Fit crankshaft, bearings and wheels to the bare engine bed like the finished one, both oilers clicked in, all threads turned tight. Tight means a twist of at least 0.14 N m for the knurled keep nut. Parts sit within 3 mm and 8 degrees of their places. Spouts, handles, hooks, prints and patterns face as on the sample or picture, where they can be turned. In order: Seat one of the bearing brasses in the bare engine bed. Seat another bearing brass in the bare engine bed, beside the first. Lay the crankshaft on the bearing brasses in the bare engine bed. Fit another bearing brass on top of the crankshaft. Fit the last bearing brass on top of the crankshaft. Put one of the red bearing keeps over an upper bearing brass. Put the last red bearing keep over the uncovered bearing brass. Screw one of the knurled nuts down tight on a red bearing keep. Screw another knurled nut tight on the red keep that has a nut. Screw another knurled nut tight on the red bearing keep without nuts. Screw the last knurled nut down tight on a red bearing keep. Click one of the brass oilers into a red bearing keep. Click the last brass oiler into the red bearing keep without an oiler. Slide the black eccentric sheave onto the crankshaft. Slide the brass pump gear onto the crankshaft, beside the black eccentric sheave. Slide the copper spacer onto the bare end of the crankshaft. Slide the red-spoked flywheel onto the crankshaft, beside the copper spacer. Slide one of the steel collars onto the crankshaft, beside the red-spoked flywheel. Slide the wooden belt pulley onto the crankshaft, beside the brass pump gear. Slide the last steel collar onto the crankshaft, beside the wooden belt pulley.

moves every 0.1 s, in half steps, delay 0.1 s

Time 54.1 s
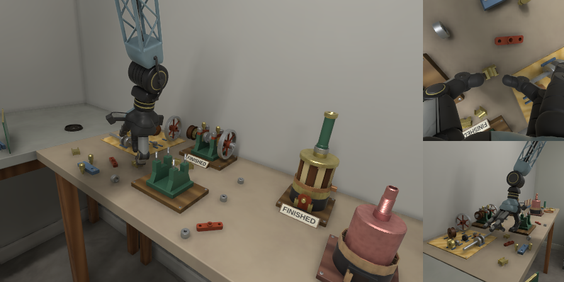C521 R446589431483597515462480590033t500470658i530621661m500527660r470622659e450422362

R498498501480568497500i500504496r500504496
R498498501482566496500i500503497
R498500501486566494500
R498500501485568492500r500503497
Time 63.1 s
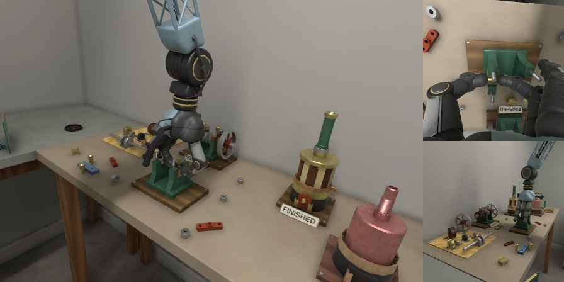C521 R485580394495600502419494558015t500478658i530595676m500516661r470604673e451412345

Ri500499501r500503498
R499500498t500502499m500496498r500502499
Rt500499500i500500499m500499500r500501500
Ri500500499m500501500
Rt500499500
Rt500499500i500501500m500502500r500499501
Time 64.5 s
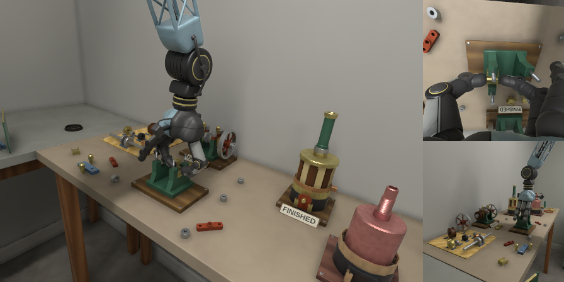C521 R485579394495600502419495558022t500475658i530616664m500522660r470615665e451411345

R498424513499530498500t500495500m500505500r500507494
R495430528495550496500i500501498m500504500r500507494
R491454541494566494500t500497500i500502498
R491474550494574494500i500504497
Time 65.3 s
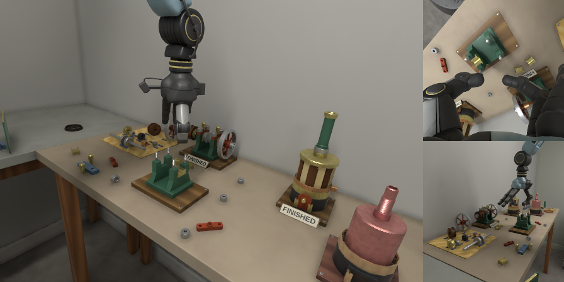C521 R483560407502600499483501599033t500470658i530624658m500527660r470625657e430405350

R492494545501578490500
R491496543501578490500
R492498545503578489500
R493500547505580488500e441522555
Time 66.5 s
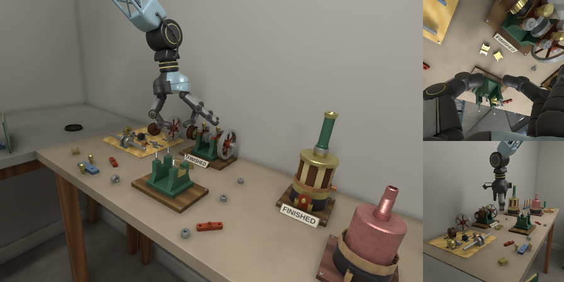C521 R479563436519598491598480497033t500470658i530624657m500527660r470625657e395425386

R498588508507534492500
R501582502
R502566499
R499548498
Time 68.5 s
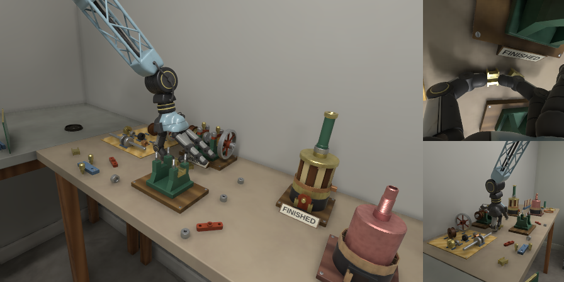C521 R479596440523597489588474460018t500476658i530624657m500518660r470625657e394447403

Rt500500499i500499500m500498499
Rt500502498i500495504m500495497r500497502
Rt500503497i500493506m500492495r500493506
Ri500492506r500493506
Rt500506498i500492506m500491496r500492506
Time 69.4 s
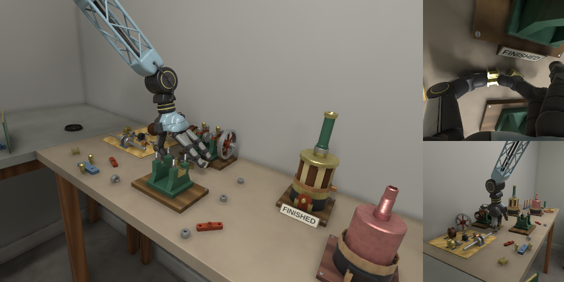C521 R479596440523597489588474460016t500478658i530611668m500517660r470612667e394447403

R500496500i500492505
R500492500i500492504r500494503
R502488499i500492504r500495503
R502474499t500505497i500494503m500493496r500495503
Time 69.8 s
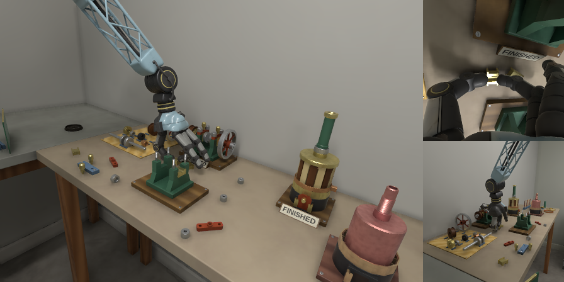C521 R479595440523597489588474460015t500478659i530601673m500516660r470604672e394446402

R500458500t500503498i500498501m500495498r500496502
R499436494500502500500i500504498m500496498r500501499
R497422481500506500500i500507497r500504497
R495416462500508500500m500495497r500504497
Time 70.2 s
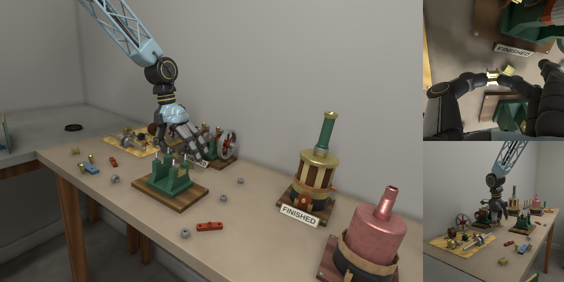C521 R479588440524597489588474460015t500478658i530596676m500516660r470599675e392441399

R490422444500510500500t500504498i500501499m500494497r500500499e473442453
R490432431498512501500i500497501m500493497r500496502e473444451
R487442421498514501500t500505497i500496502m500493496r500495503e477446449
R487454412498514501500i500495502m500492496r500495503e480450450
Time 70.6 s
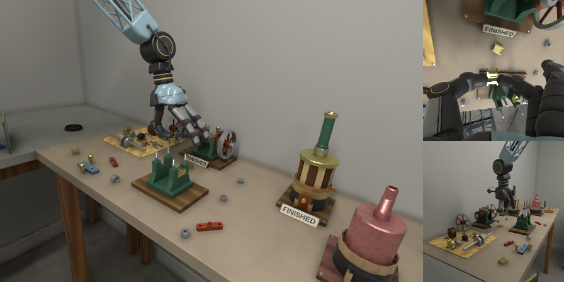C521 R477570429523597488585474453015t500478658i530600673m500516660r470601673e387428389

R486464410498512501500i500496502e483454452
R486480419498510501500r500497501e488464461
R489496429498508501500i500498501
R493512449
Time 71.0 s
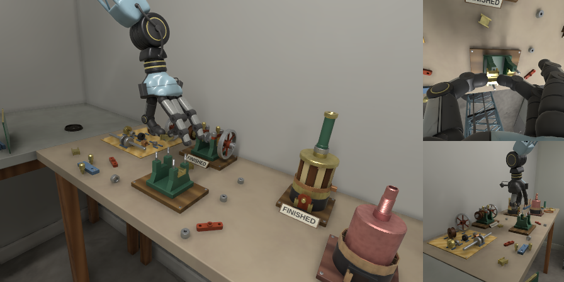C521 R474562410521597487580475446015t500478658i530596676m500516660r470596676e384418378

R496520472498504501500
R499516489m500493496
Rt500503498i500501500m500495498r500502500
R499500498i500505498m500496498r500506498
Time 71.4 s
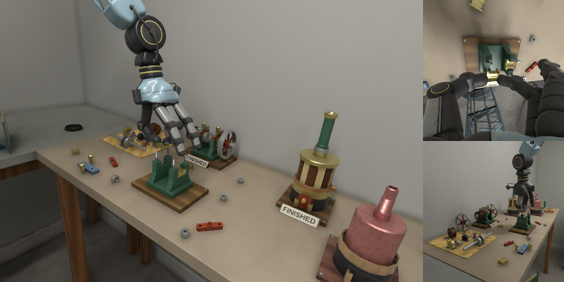C521 R473565403520597485579475443015t500478658i530595676m500516660r470594676e385417377

Ri500508496r500508496
Ri500508496r500507496
R503502501506498506500i500507496r500506496
R504502500511498512500
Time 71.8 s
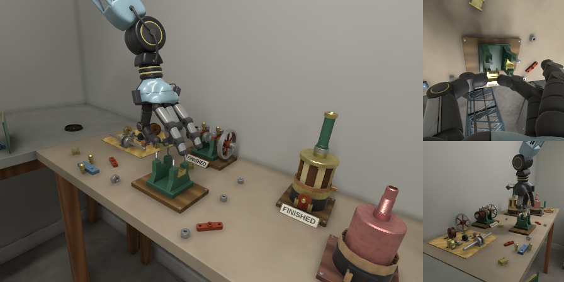C521 R473565403520597485579475443015t500478658i530602673m500516660r470602673e385417377

R506506499r500503499
R502508499i500499500m500495497r500500501
R496510502i500497502m500494497r500497502
R500510500i500496503
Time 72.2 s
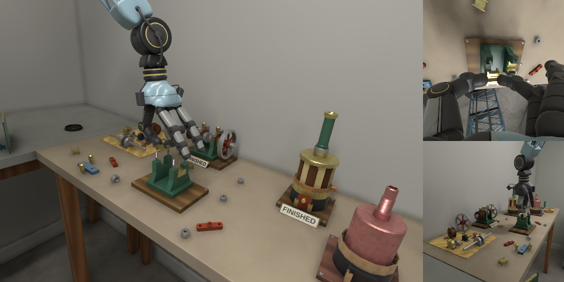C521 R473566403515598490580482443015t500478658i530606671m500516660r470607670e391414374

R504512498501500502500t500504498i500496502
R500512500i500496502r500497501
R498510501
R499510498r500497501
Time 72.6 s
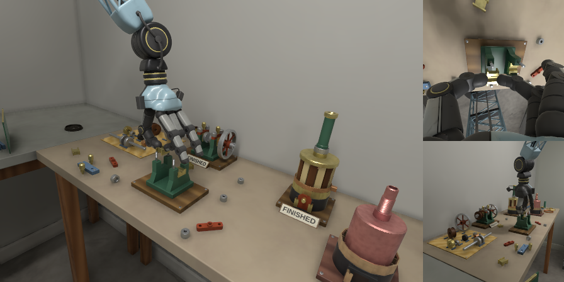C521 R473569403514598490580483443015t500477658i530600674m500516660r470602673e393415376

R502510499t500503498i500501499m500496498r500501500
R502512499i500504498r500504498
R500512500i500505497r500505497
R498510501i500505497r500504498
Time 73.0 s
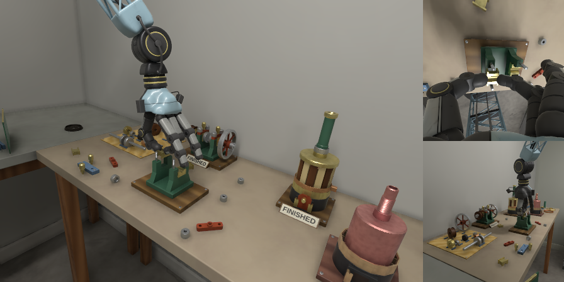C521 R473571403514598490580483443015t500477658i530601673m500516660r470602673e394417377

R500510500
R500510500i500503499r500502499
R500510500
R500510500
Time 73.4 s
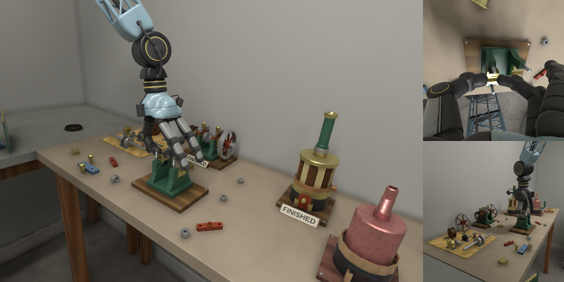C521 R473574403514598490580483443015t500477658i530606670m500516660r470606671e395418379

R500510500
R500512500
R500512500
R500512500
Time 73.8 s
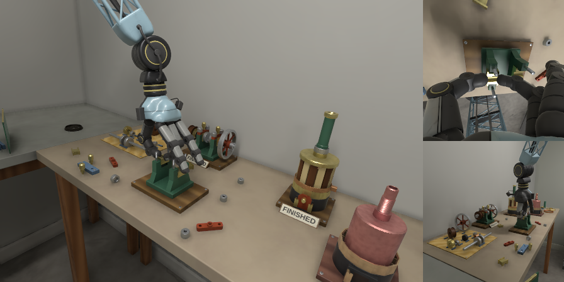C521 R473576403514598490580483443015t500477658i530607670m500516660r470606670e395419380

R500510500
R500510500
R500508500
R500506500
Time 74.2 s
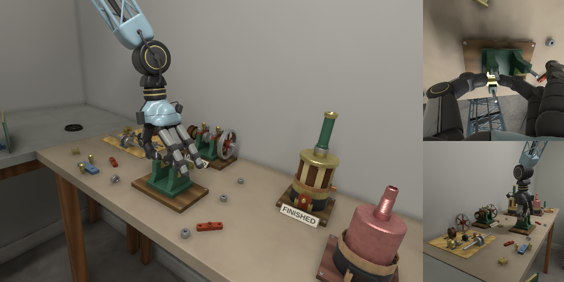C521 R473578403514598490580483443015t500477658i530607670m500516660r470606670e397420381

R500506500
R500506500
R500500500i500500499
Ri500499500m500494498r500499501
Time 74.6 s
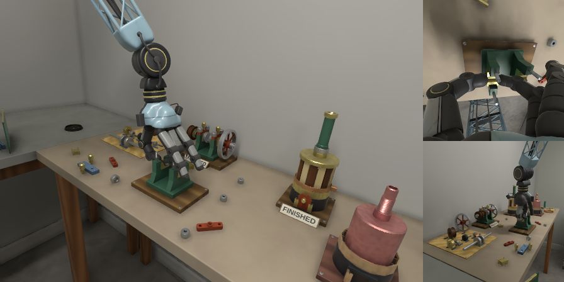C521 R473580403514598490580483443015t500478658i530607670m500517660r470606670e397421382

Ri500497501r500497502
Ri500496502r500496502
Ri500496502
hold
Ri500498501r500499501
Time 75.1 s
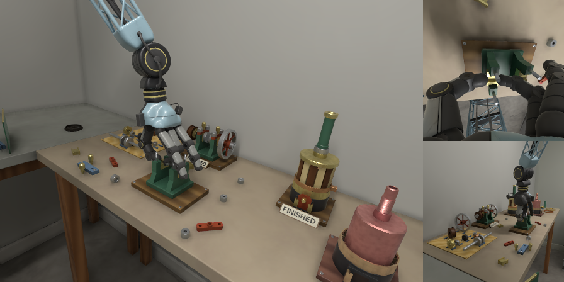C521 R473580403514598490580483443015t500478658i530603672m500516660r470603672e397421382

Rt500501500i500500501m500497499
Rt500499500i500501499m500499500r500501500
Ri500501499m500501500r500500499
Rt500499500
Rt500498500m500502500
Rt500498500m500503500r500501500
Rt500498500m500504500
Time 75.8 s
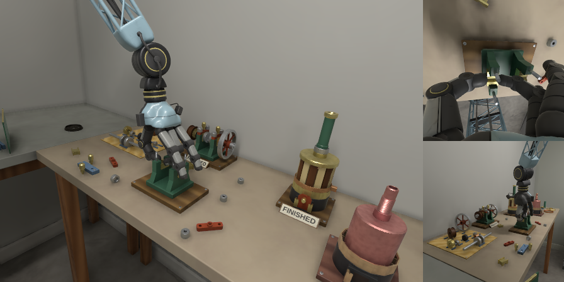C521 R473580403514598490580483443017t500476658i530603672m500517660r470602672e397421382

Rt500499500
Rt500501500i500510494m500503500r500510494
Ri500516490m500501500r500516490
R500486500t500498500i500516489m500504500r500516489
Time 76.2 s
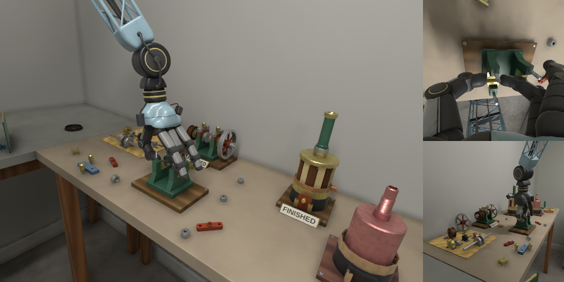C521 R473580403514598490580483443022t500475658i530605670m500521660r470605671e397421382

R500466500t500501500i500510492m500501500r500511491
R497440504t500497500i500507495m500503500r500507494
R491420509t500494500i500505496m500505500
R476426531501500502500t500490501m500509500
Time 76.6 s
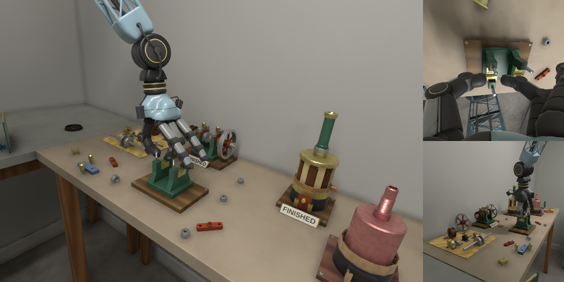C521 R473573403514598491580483443025t500475658i530622659m500523660r470622660e394417378

R457450559502500504500t500489501m500510500r500501499
R444478582503500505500t500492500
R436496589503500505500t500496500
R436508587503500505500
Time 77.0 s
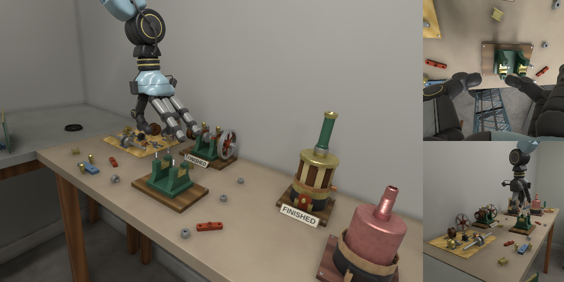C521 R465561415512599492581486443045t500465658i530624657m500533660r470624657e386413373

R436514587504500507500
R438520588504500507500
R440524587506500506500
R438528583506500506500
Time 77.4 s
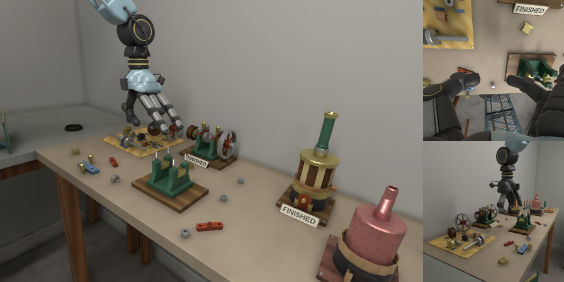C521 R451564434508599494581490442048t500463658i530624657m500535660r470624657e381419379

R440532582507500508500
R442536581506500506500
R443538580506500506500e484546538
R447540574506498506500
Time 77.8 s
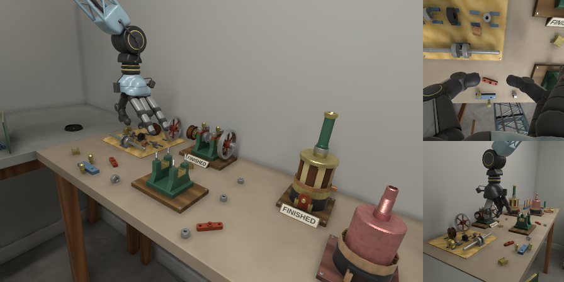C521 R440570450504600497581495442048t500463658i530624657m500535660r470624657e377427387

R453542564
R468540547502500504500
R479536529502500504500
R491524514
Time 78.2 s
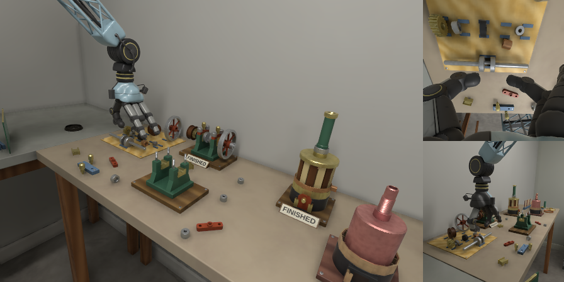C521 R428579465502600499582498443048t500463658i530624657m500535660r470624657e374437394

R498508505
hold
hold
R499502498
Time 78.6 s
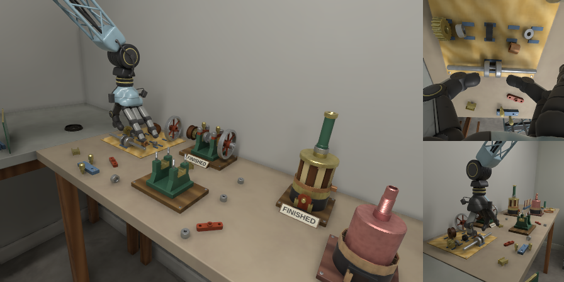C521 R427583468500600499582499442048t500463658i530624657m500535660r470624657e375439396

R499512498503502501500
R501522497
R502526499
R500526500t500501500m500498500
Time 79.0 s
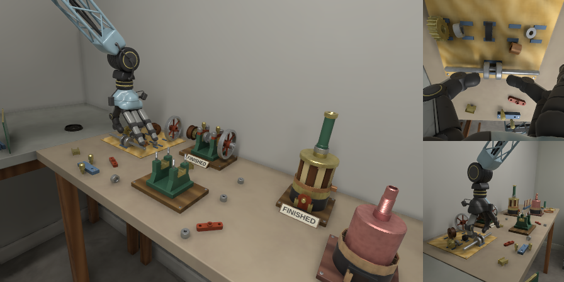C521 R426585468500600500581500442048t500463658i530624657m500535660r470624657e376440396

R500520500t500504500m500495500
R502512499
R502504499m500495500
R500502500t500503500m500495500
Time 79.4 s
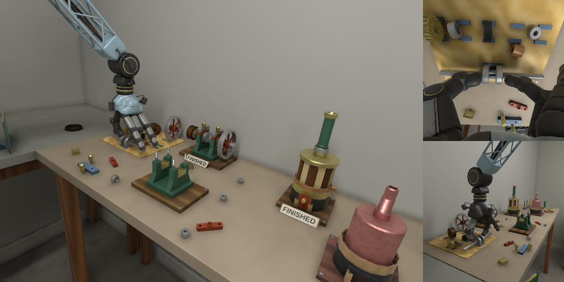C521 R427590468500600500581500442042t500466658i530624657m500531660r470624657e376442398

R500502500t500502500m500495500
Rm500495500
Rt500502499m500498499
Rt500505498i500496504m500494497r500496504
Rt500507497i500493506m500490495r500493506
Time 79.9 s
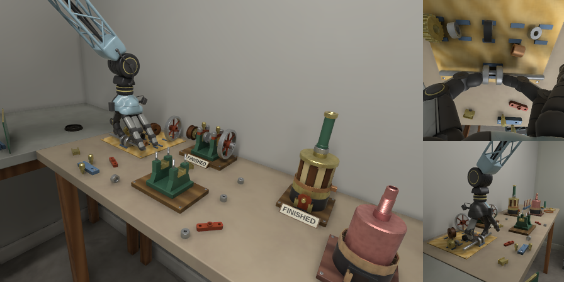C521 R426590468500600501581500442036t500467658i530624657m500526661r470624657e376442398

R500498500t500508497i500493506m500489495r500493506
R500494500t500508497i500492506m500488495r500492506
R500490500i500492506r500492506
R502486499i500492506r500492506
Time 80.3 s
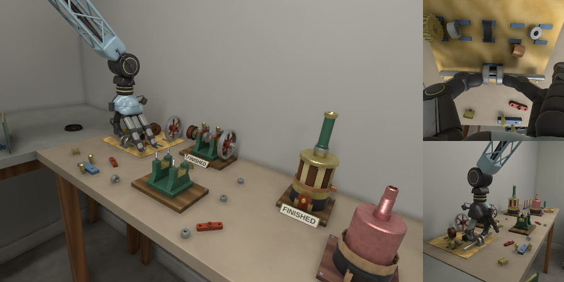C521 R426590468500600500581500442034t500469658i530618663m500526660r470618663e376442398

R503472496i500492505r500492505
R507456492i500492505r500492505
R522440472i500492505
R536432453498500501500i500492504r500494504
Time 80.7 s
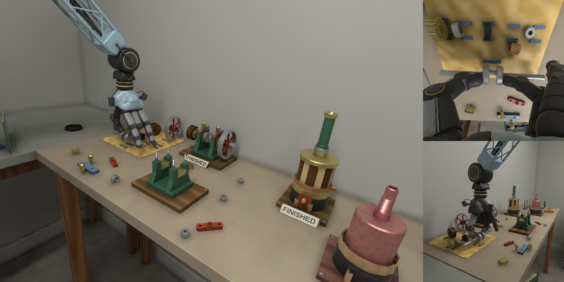C521 R427584467500600501581500442033t500469658i530607670m500526660r470607671e376439396

R548432438
R555440429
R559448425498500501500i500495502r500500499e526450459
R560454422e525456462
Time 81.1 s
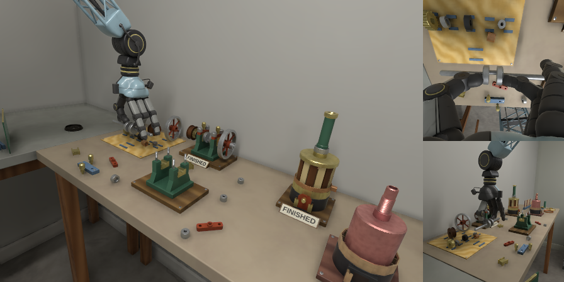C521 R436570455500600501581501442033t500469658i530599674m500526660r470601674e381426386

R560458422496500502500r500500499
R561462419r500496502
R565466417r500494503
R565470417
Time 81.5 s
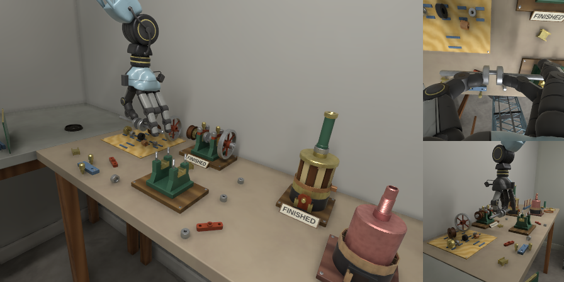C521 R448562440498600500581501442033t500469658i530595676m500526660r470601673e387417377

R565474417
R565478417496500502500
R566484417
R566492417
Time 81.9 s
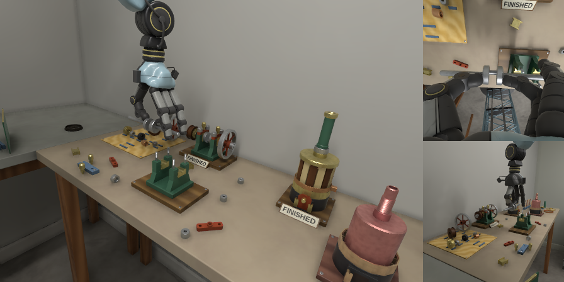C521 R463556420498600499581501442033t500469658i530595676m500526660r470596676e395410369

R565504417
R560520422
R543544445
R522560470497500499500e528530535
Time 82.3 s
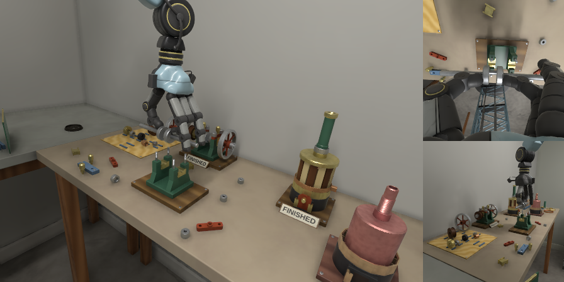C521 R477557402497600499581501442033t500469658i530595676m500526660r470596676e405407364

R507556492
R500544500
R499522498
R501506497
